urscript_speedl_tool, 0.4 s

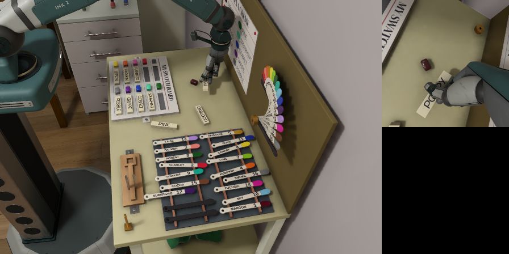R 87 784 919, -12 80 -59, 16 60 78, 0, tips 51 49 117, 20 43 119, 5 40 64. Base. Camera 1633, 1 75 67, 100 -2 0

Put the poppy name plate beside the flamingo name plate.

speedl(in_tool([0.133, -0.014, 0.012, 0.00, 0.87, 1.15]), a=5)
rq_move(255)
set_thumb([0.000, 0.000, 0.000])
set_index([0.000, 0.000, 0.000])
set_middle([0.000, 0.000, 0.000])
set_base([0.000, 0.000, 0.000])
